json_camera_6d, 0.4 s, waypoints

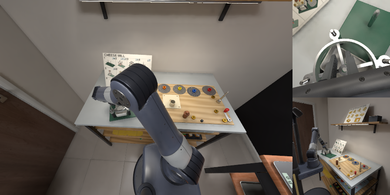R -181 27 725, 28 21 94, 83 43 -34, 22. Base. Camera 679, 0 -62 -78
{"arm": {"position": [-0.181, 0.027, 0.725], "rotation": [0.478, -0.877, 0.052, 0.833, 0.435, -0.341], "gripper": 0.022}, "base": [0.000, 0.000, 0.000]}

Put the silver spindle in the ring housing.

{"arm": {"position": [-0.180, 0.021, 0.718], "rotation": [0.479, -0.876, 0.054, 0.834, 0.435, -0.340], "gripper": 0.023}, "base": [0.000, 0.000, 0.000]}
